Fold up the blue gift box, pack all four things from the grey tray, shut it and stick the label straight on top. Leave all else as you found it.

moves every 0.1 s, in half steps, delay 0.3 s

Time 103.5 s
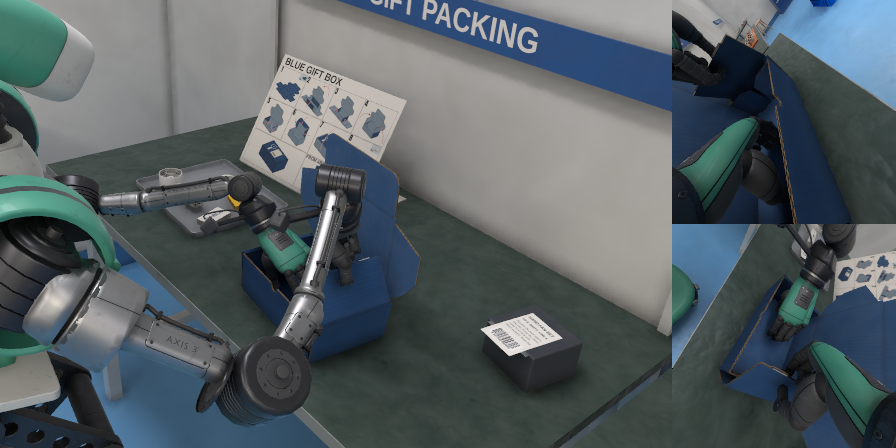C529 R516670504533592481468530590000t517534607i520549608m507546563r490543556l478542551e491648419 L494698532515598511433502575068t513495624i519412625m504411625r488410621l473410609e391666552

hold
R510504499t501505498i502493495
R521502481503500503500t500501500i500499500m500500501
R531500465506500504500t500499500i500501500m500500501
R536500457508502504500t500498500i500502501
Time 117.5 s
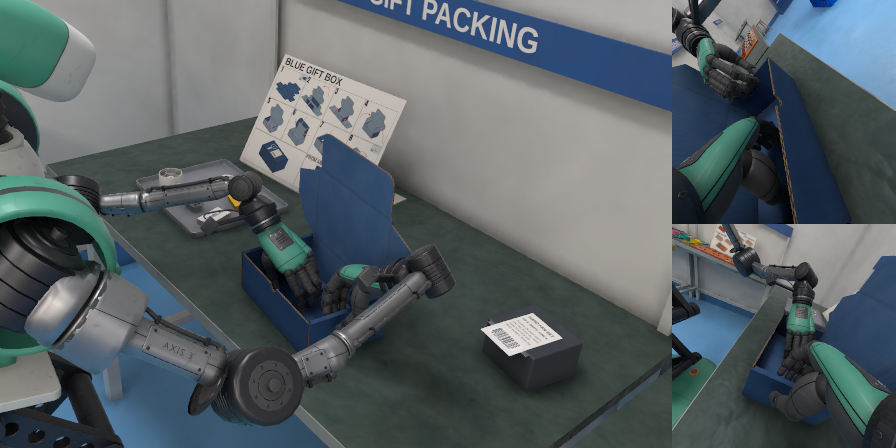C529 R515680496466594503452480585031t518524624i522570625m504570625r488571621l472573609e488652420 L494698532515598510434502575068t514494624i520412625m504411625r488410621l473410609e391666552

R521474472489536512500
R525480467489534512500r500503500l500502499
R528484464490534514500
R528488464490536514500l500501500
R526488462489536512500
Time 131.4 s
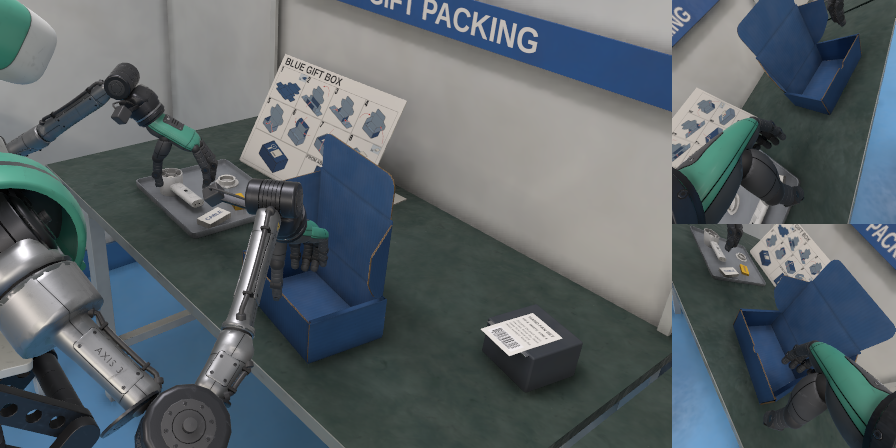C529 R492660495500600500532500595076t515501624i521592626m504593625r488593622l473591609e469649396 L436660572500600500400500497075t515498624i521408625m504408625r488408621l472407608e344657573

B477546531
R499500498 B479543530
B482540527
B484535523
B487528519
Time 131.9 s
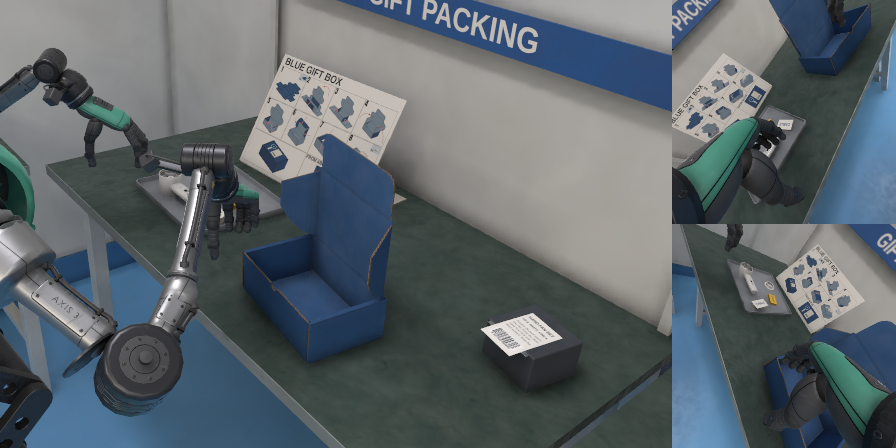C529 R463660522500600500521500598076t515501624i521592626m504593625r488593622l473591609e452649421 L398660591501600500401501486075t515498624i521408625m504408625r488408621l472407608e306657581

B490521515
B494514509
B497507504
B503502501
B510500502
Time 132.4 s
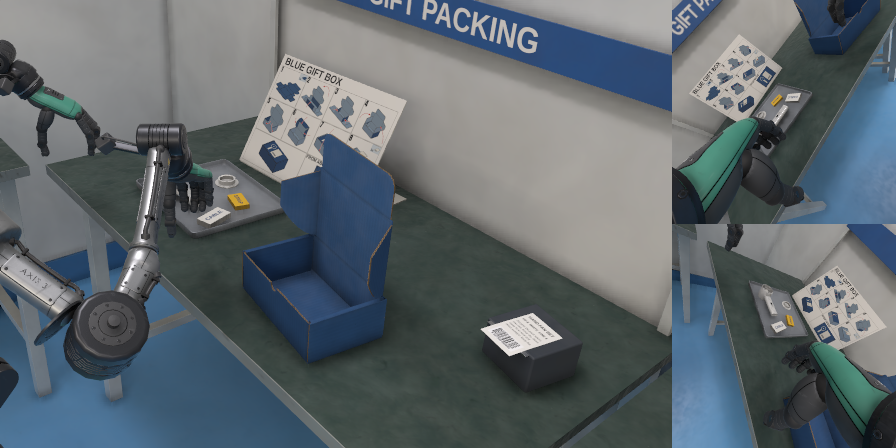C529 R443660536500600500514500599076t515501624i521592626m504593625r488593622l473591609e439649436 L373660601501600500402501479075t515498624i521408625m504408625r488408621l472407608e281657584

B518501503
B524503505
B530504506
B535504507
B539504507
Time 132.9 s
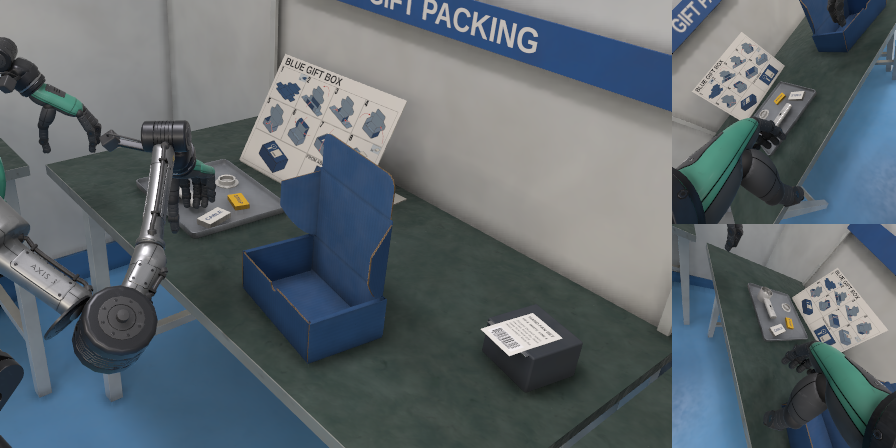C529 R445660541500600500513500599076t515501624i521592626m504593625r488593622l473591609e440649441 L375660605501600500403501478075t515498624i521408625m504408625r488408621l472407608e280657587

B541505508
B541505508
B539504508
B536504507
B532504506
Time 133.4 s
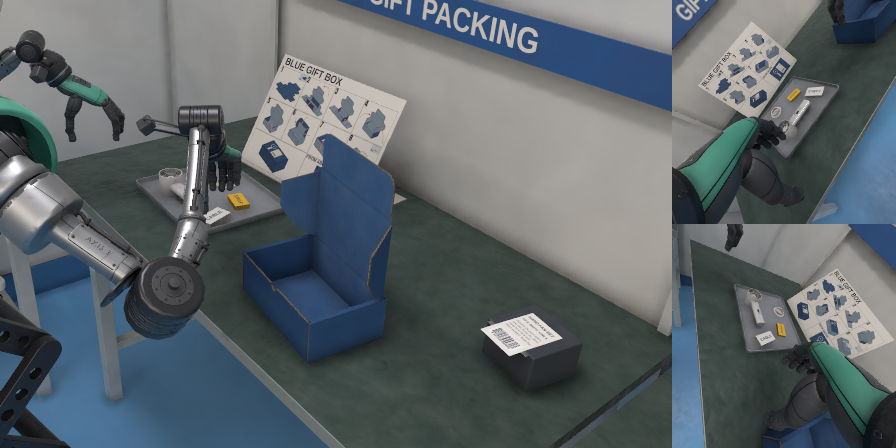C529 R454660558500600500510500599076t515501624i521592626m504593625r488593622l473591609e452649459 L382660621501600500403501475075t515498624i521408625m504408625r488408621l472407608e289657601

B527503505
B521502504
B514501503
hold
hold
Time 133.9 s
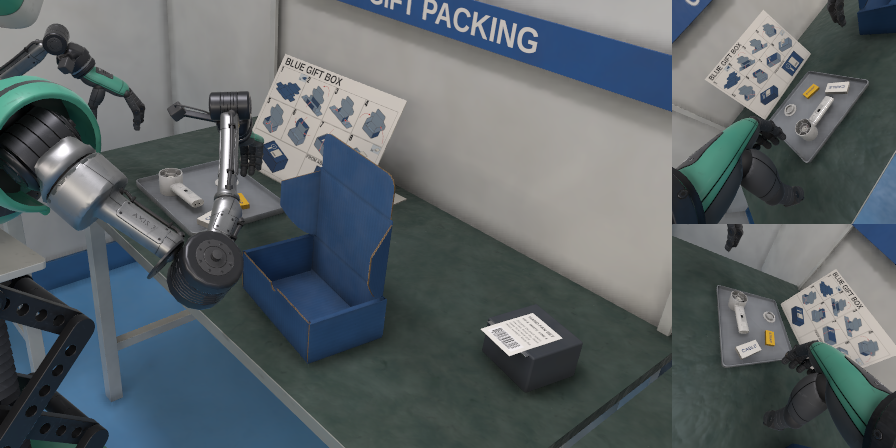C529 R464660578500600500508500600076t515501624i521592626m504593625r488593622l473591609e464649477 L390660638500600500404500473075t515498624i521408625m504408625r488408621l472407608e297657615

hold
hold
hold
hold
hold
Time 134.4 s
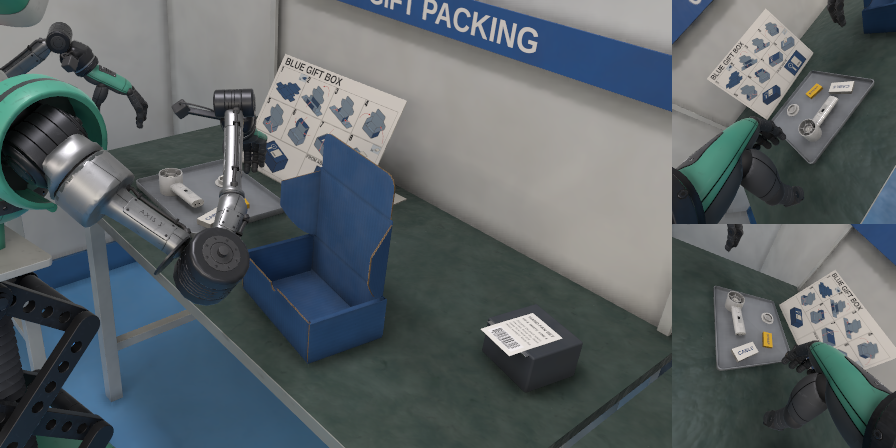C529 R465660579500600500507500600076t515501624i521592626m504593625r488593622l473591609e466649480 L391660640501600500404501472075t515498624i521408625m504408625r488408621l472407608e298657617

hold
R498504532500490500500t500501500r500499500 L540504506500494500500t500496500i500503500m500502500r500503500l500502501
R494510567500480500500t500505500i499498500m500499500 L582510513500488500500t500494500i500506500m500505500r500506500l500505501
R494514586500474500500t500501500i499500500m500499500 L605512519500484500500t500494500m500505500
R494514586500474500500 L605512519500484500500t500494500i500506500m500505500r500506500l500505501
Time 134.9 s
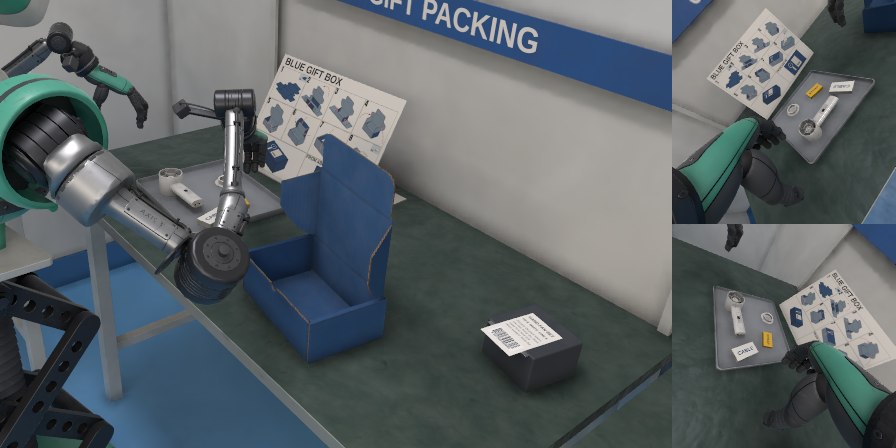C529 R465660580500600500507500600076t515501624i521592626m504593625r488592622l473591609e466649480 L391660640501600500404501472075t515498624i521408625m504408625r488408621l472407608e298657617

R493512582502476499500 L602510517502484499500t500499500i500501500m500501500l500503500
R492510578502476499500 L602508516501486497500t501491500i500505500m500502500
R492512580502474499500 L602508516501486497500t500499500i500502500m500502500
R492516580502474499500 L602510516501484497500t500494500i500504500
R493526576502476499500 L602514516502484499500t500502500i500500501m500502500
